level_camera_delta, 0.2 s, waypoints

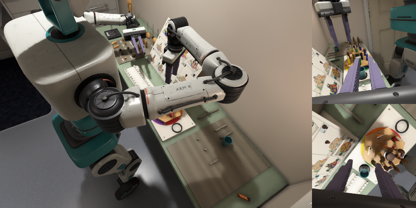R 88 590 583, 0 100 1, -53 0 -85, 58. L -70 586 760, 30 20 -93, -95 0 -30, 20. Base. Camera 787, 2 82 58, 100 -2 0

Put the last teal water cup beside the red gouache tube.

R546488476499500500502 L500500500500500500500 B500500500
